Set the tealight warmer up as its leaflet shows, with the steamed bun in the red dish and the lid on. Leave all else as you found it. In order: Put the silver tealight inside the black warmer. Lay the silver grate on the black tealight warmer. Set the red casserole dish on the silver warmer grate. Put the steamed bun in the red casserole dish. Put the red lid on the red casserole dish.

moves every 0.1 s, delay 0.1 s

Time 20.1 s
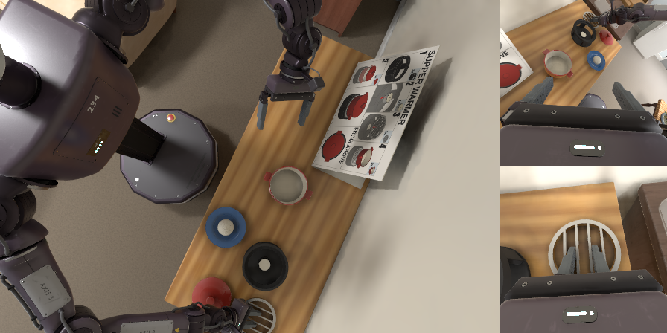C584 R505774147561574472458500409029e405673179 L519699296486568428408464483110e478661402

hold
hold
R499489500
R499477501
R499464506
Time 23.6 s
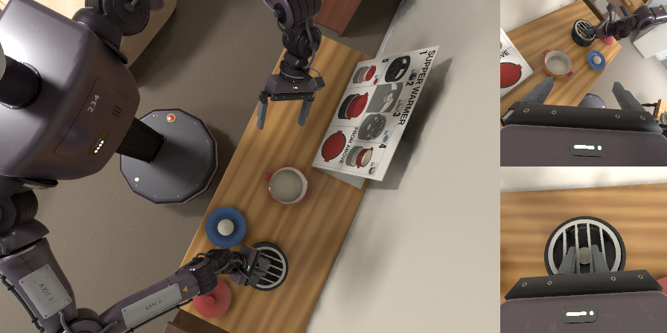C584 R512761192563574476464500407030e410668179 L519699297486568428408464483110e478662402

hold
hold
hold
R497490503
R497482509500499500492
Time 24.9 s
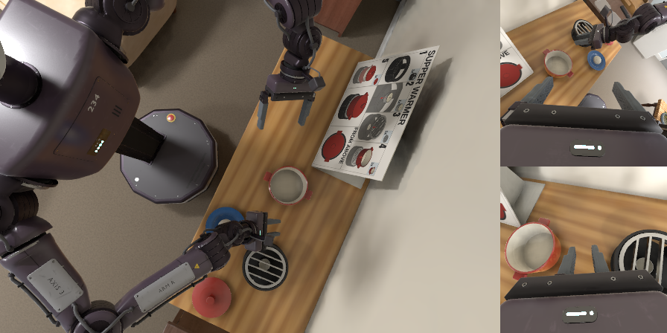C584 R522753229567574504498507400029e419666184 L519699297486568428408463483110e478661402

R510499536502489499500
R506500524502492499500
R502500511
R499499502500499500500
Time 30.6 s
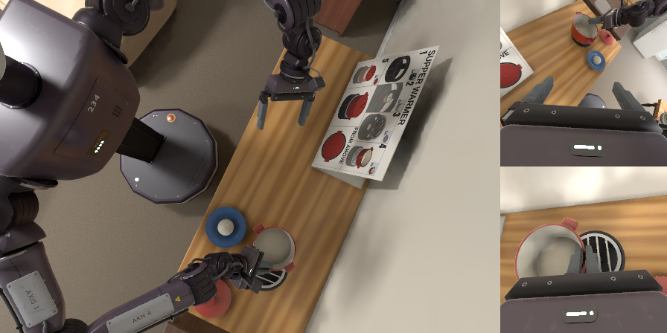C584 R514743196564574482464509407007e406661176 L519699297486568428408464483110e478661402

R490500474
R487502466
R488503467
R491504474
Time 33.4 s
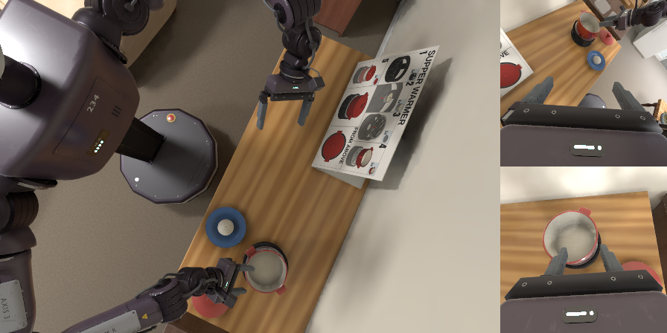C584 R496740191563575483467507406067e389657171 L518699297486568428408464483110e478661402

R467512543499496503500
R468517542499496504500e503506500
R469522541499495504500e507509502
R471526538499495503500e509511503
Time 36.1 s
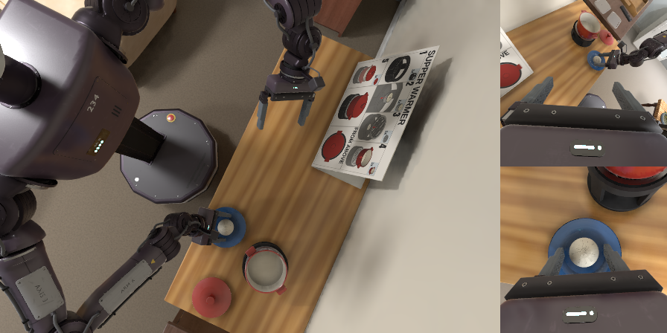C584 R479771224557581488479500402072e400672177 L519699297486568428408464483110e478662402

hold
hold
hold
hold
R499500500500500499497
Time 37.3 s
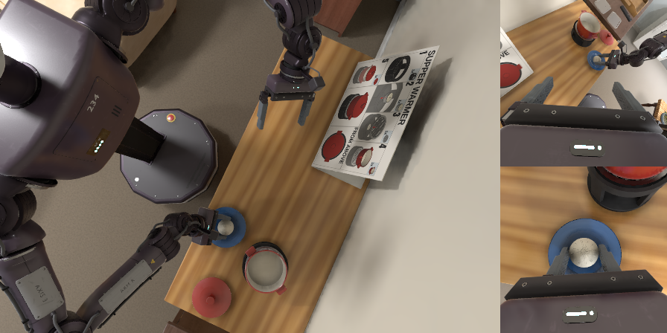C584 R479771224558581488479500402054e400672177 L519699297486568428408464483110e478662402

R500482499
R502470497
R504460495e494483494
R510457490500502500500e498482495
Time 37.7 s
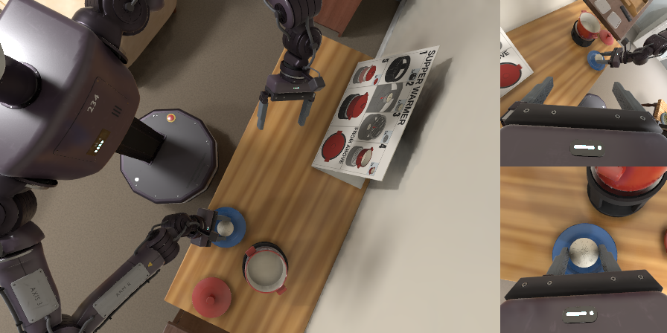C584 R480763223558581488479500402054e397669175 L519699297486568428408463483110e478662402

R516459485500504500500e503484497
R522463480500505500500
R526467476500505500500
R529472474500505500500
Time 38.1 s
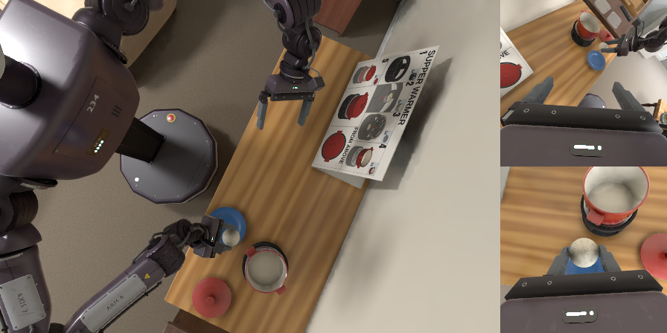C584 R487745217557581485474500403054e397661173 L519699297486568428408464483110e478662402

R531478472500506500500
R531486472500505500500
R529493474500504500500
R522498480500503500500
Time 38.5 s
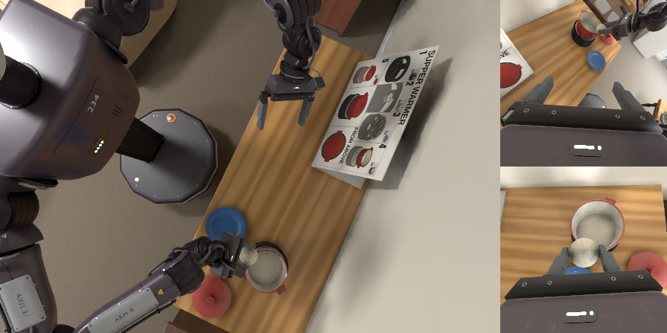C584 R501736205556581481467500406054e403658174 L519699297486568428408464483110e478662402

R514501486500503500500
R506501493
R501499499
hold
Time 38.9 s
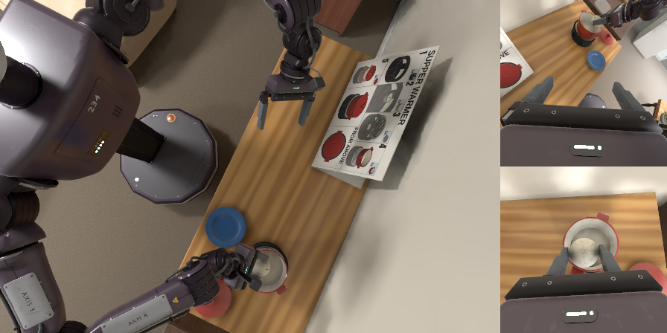C584 R508736198554581479463500407054e407658176 L519699297486568428408463483110e478662402

hold
R504501494
R509505487e506499502
R512516485e509503504
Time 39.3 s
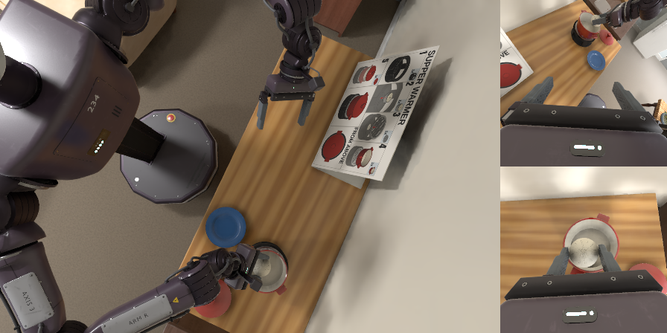C584 R509736197555581479463500407054e407658176 L518699297486568428408464483110e478662402

R512526485499499499500
R506530491
R500529497
R498522501
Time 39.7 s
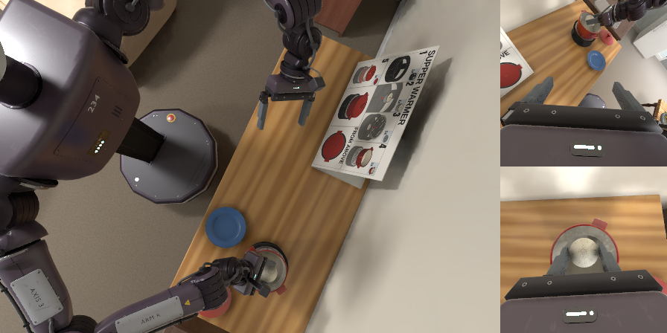C584 R514747192555581478464500407054e411661178 L519699297486568428408464483110e478661402

R498516500
R498511500
R499508500
R499504500
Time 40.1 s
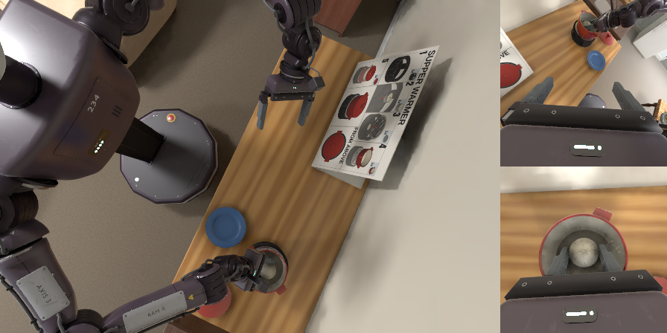C584 R514755192555581478464500407054e412665179 L519699297486568428408464483110e478661402

hold
hold
R498500500500500500508
hold
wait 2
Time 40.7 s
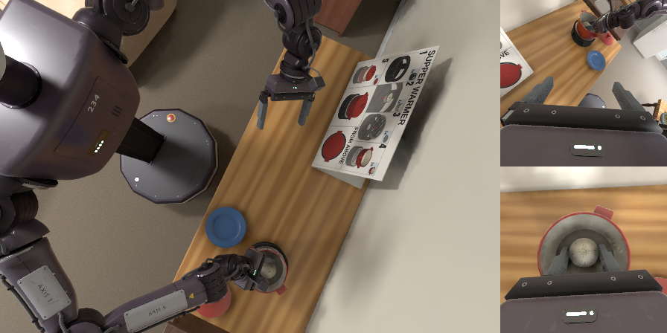C584 R514756192556580478464500407054e412666180 L519699297486568428408464483110e478661402

hold
hold
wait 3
R497490500
R495479501
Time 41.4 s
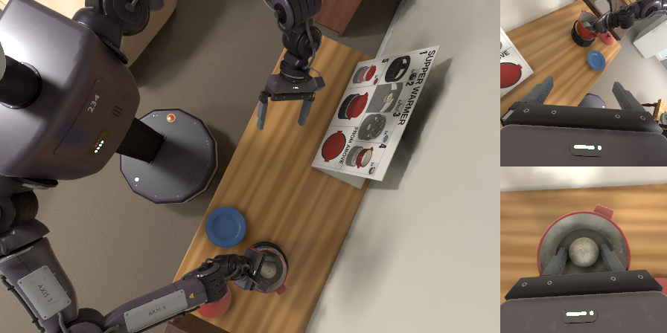C584 R514756192555580478464500407062e412666180 L519699297486568428408464483110e478661402

R491467502
R485460500500501500488
R474465494500504500500
R462477486500507500500
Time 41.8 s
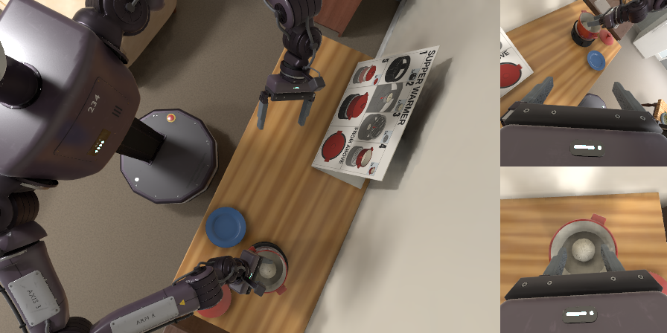C584 R511743192555580478463500407062e407660176 L519699297486568428408463483110e478661402

R455491480500508499500e464490489
R453502477500508499500e461494491
R454509477500508499500
R454515478499509499500
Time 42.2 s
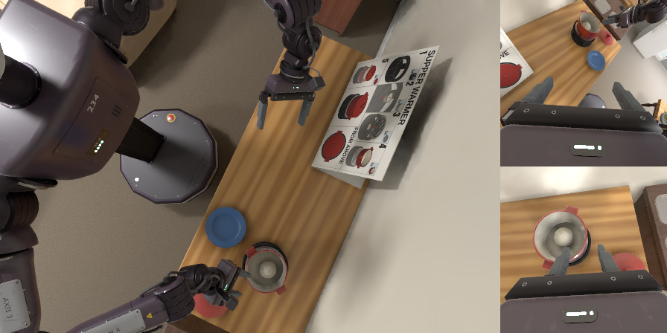C584 R492738184554580472453500412050e390656171 L518699297486568428408464483110e478661402

R456520480499509499500
R459524480499509499500
R462527481499509499500
R465527484499509499500
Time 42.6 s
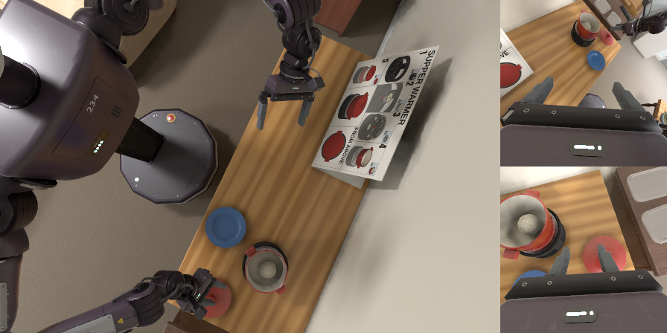C584 R473746175550578464441500419050e374657171 L518699297486568428408464483110e478661402

R473521488500507499500
R483514492500504499500
R491507496
hold
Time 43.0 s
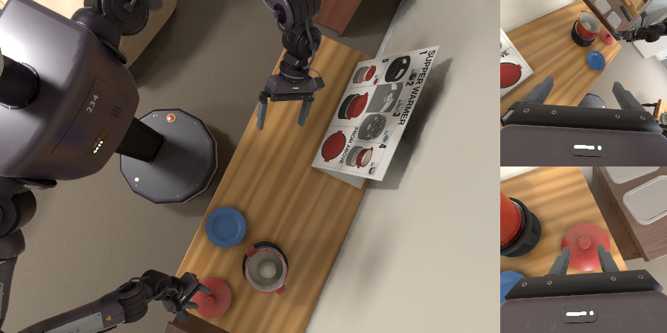C584 R462756169547578458433501426050e367659172 L518699296486568428408464483110e478661402

hold
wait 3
R500500501
R500500502
hold
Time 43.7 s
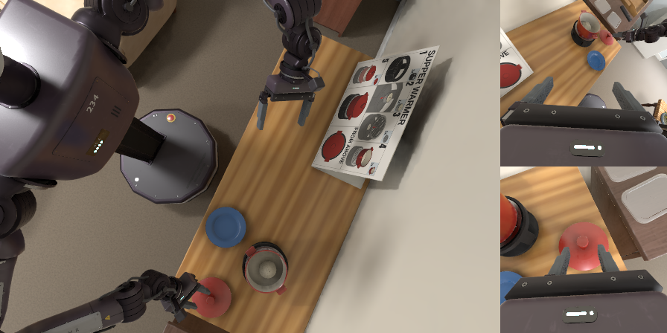C584 R461756169547577458433500426050e367659172 L518699296486568428408464483110e478661402

hold
R499499500
R500499499
R506501495
R512505491
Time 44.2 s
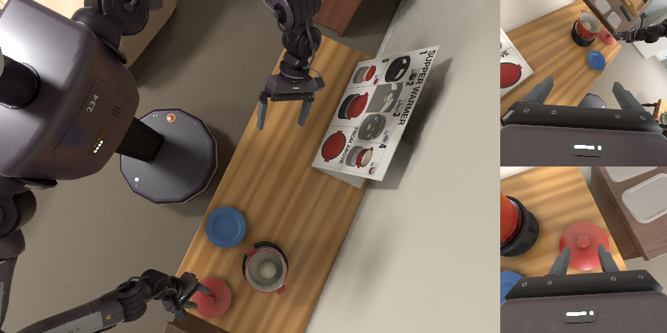C584 R461756169547577458433500426050e367659172 L518699296486568428408464483110e478661402

R513511490
R511515491500501501500
R506517495
R501517498e514505500
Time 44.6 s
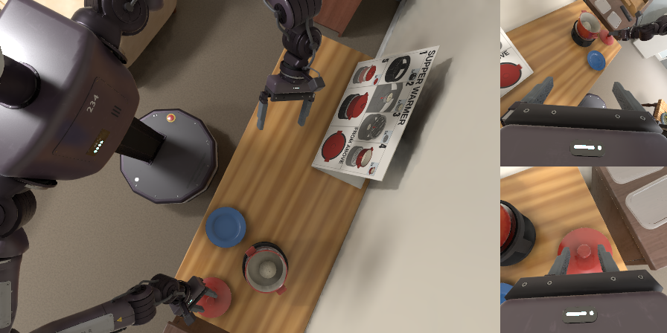C584 R467761165546578458433500426050e374662171 L519699296486568428408464483110e478662402

R498513500
R499506500
R499502501
hold
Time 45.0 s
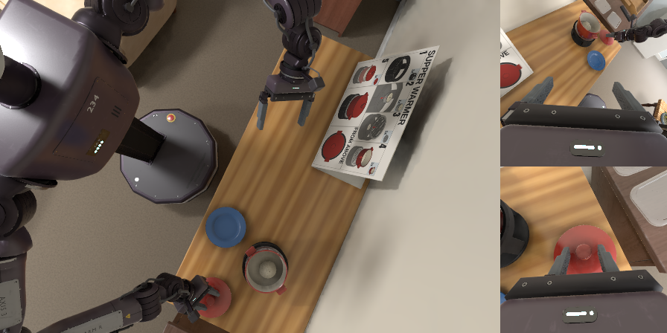C584 R468767164546578458432500426050e377663171 L518699296486568428408464483110e478661402

R499500500
hold
R499499500500500500469
hold
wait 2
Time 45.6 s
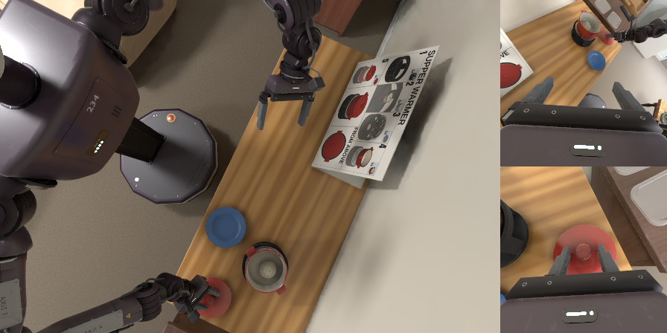C584 R468767164546578458432500426050e377664171 L518699296486568428408464483110e478662402

hold
hold
hold
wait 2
R499500501500500499490
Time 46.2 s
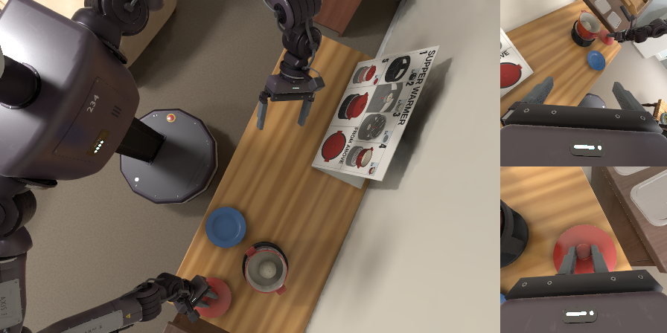C584 R468767164546578458432500426027e377664171 L518699296486568428408464483110e478662402

hold
hold
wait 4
R500490501
R502479502500499500500
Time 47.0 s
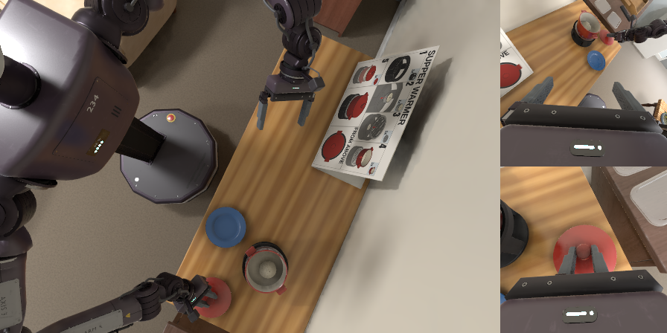C584 R468767164547577457432500426027e377664171 L518699296486568428408464483110e478662402

R508465504500496500500
R513457510500493500500
R519453513499491500500
R523454514500490500500
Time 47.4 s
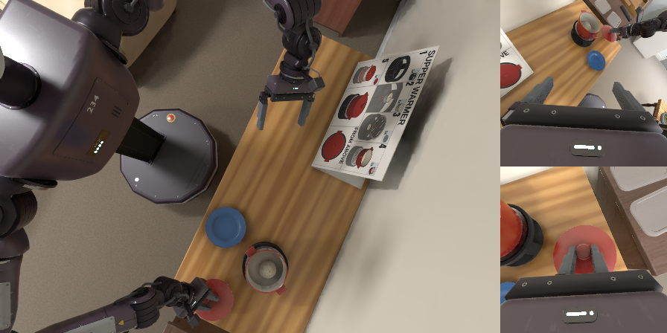C584 R471754166549578461437500422027e373659171 L518699296486568428408464483110e478661402

R526455516500489499500
R529459518500488499500
R532469521500488500500e524493499
R534480522500489500500e531494500
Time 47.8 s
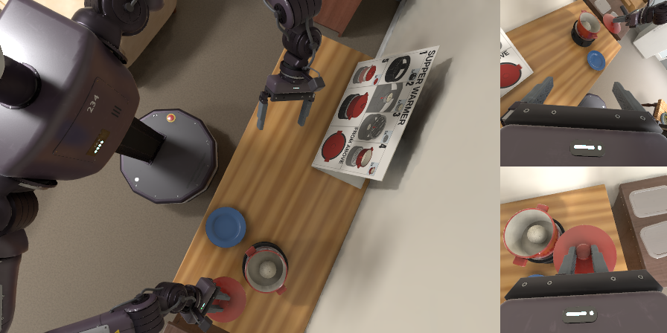C584 R482735173555578469451500413027e375655170 L519699296486568428408464483110e478662402

R528492518500492500500
R519500513500495499500
R508502507
R501500502
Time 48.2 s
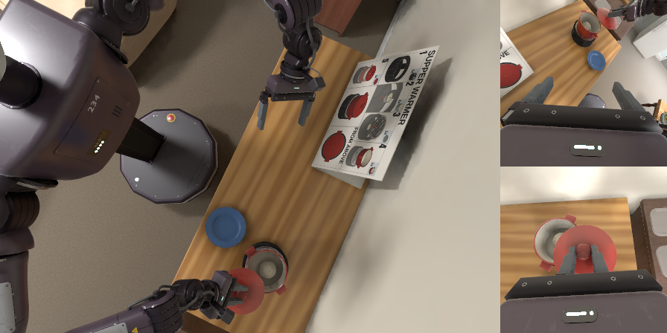C584 R495731181558578477463500407027e386654170 L519700297486568428408463483110e478662402

hold
hold
hold
hold
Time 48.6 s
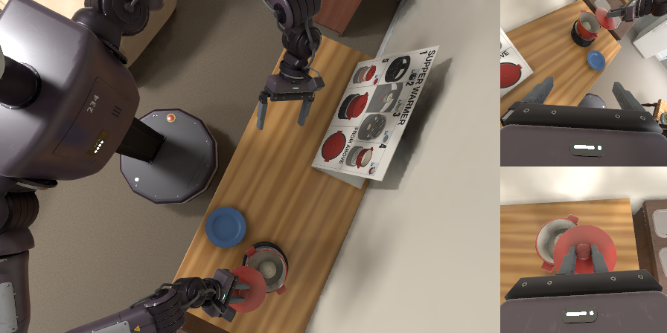C584 R495731182559577477463500407027e387654171 L518699296486568428408464483110e478661402

R505499504
R513500509
R522501516
R529501520
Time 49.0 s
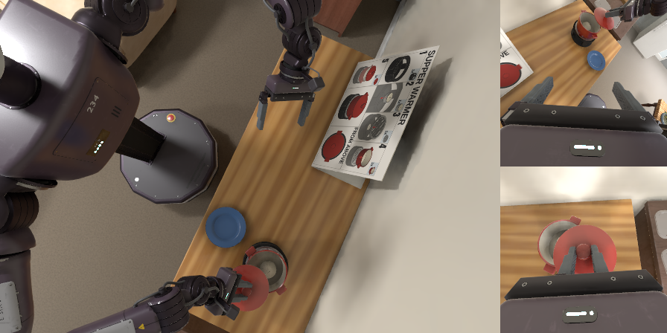C584 R498732183559578477463500407027e390655171 L518699296486568428408464483110e478662402

R528502519499499500500
R522504516
R513507510500500500500
R505509504
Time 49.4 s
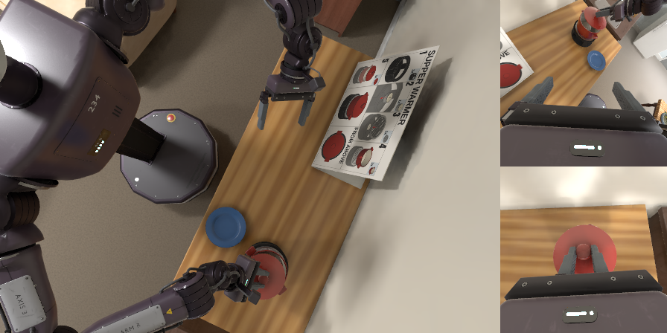C584 R511734191559578477464499407027e404657175 L519700297486568428408463483110e478661402

R500510501
R498509501
R498507500
R499504500
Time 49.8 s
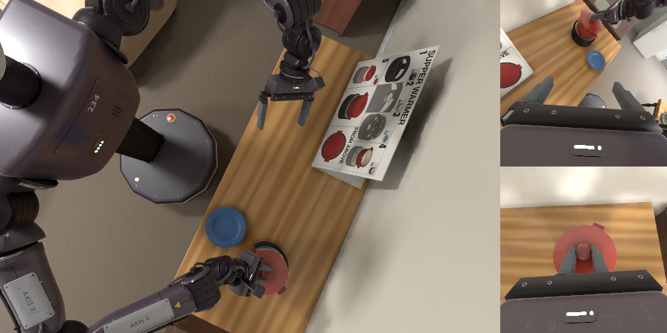C584 R512738193558578477463500407027e406659176 L519699297486568428408464483110e478661402

R499502500
hold
hold
R498500500500500500515
hold
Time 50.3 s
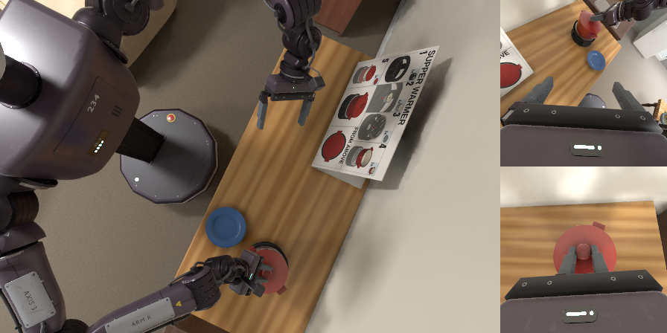C584 R513740193559578477463500407027e407660176 L519699297486568428408464483110e478661402

hold
hold
hold
R499499499
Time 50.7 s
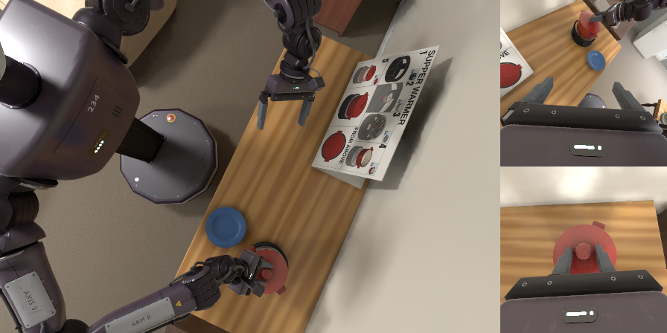C584 R512740193559578477463500407042e407660176 L519699297486568428408464483110e478661402

R498495500
R496487501
R489479505500500500540e495488496
R478475512500499501540
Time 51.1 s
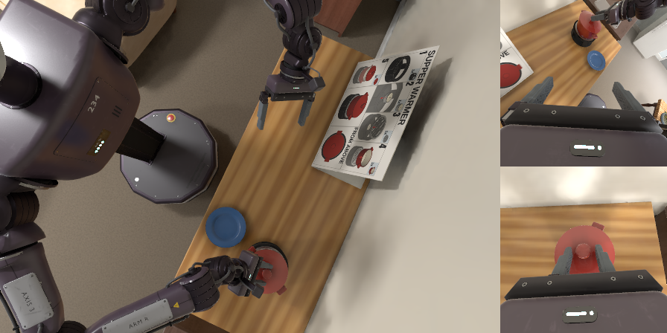C584 R511736193559578477463500407042e406659176 L519699297486568428408463483110e478661402

R468479518500498501540
R461489523501498502540
R458497525501498503540
R458500526501497502540
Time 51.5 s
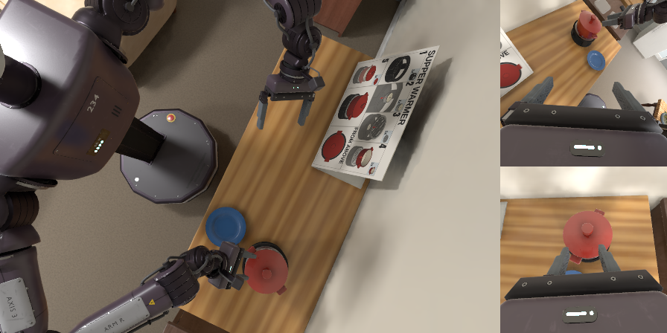C584 R497729202557579479466500406060e398655173 L518699297486568428408464483110e478661402

R458501526501497502533
R459502525501498503500
R466502521501498502500e492497499
R476502515e495497499
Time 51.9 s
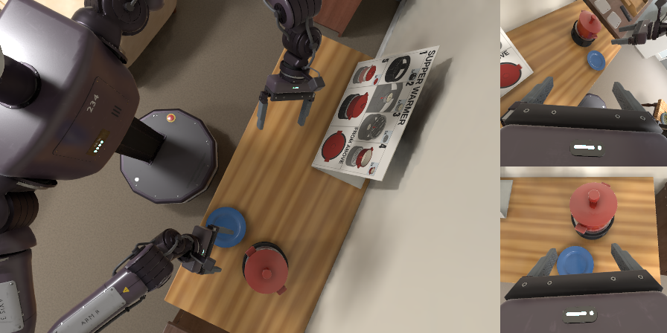C584 R479730213556581482470500405100e390655171 L518699297486568428408464483110e478661402

R486501508500499501500e498501500
hold
R498501500
R499500500
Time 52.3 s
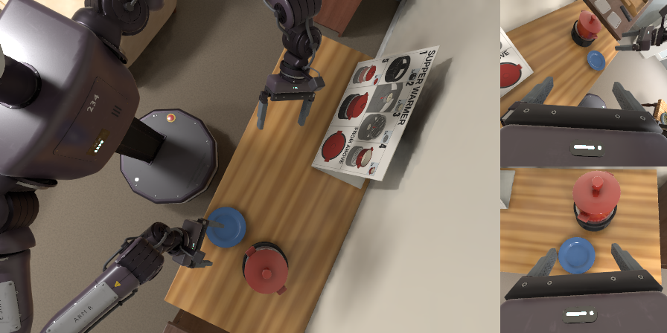C584 R474730216555582483471500404100e388655171 L519699297486568428408464483110e478662402

hold
hold
hold
hold
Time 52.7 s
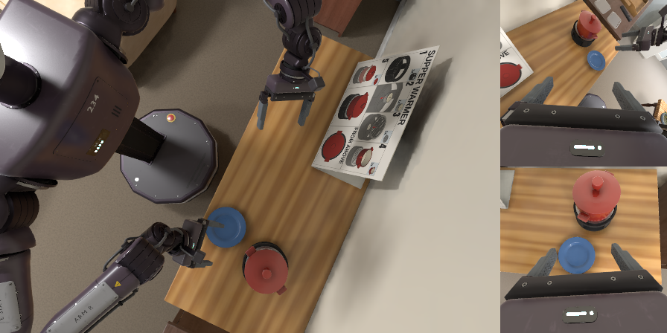C584 R474730216555582483471500404100e389655171 L519699297486568428408464483110e478662402

hold
hold
hold
hold
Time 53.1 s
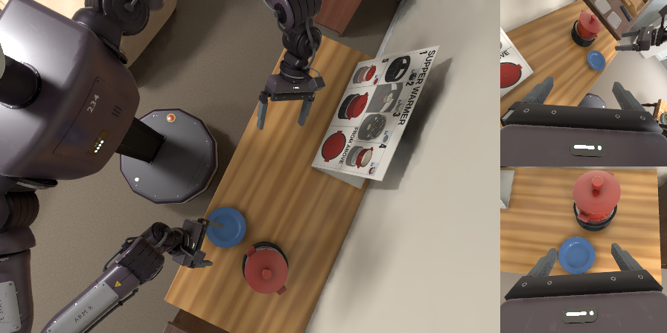C584 R474730216555582483471500404100e389655171 L519699297486568428408464483110e478662402

done
